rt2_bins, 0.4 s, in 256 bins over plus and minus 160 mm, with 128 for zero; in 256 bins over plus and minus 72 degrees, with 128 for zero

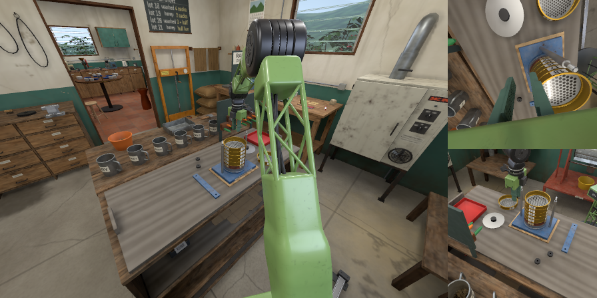R 898 -54 235, 0 0 -100, -86 -51 0, 28. Base. Head -10 33. Camera 28 179 681, 83 -15 -54, -18 -98 0

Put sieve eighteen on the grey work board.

0 91 173 129 128 128 128 186 128 128 128 128 128
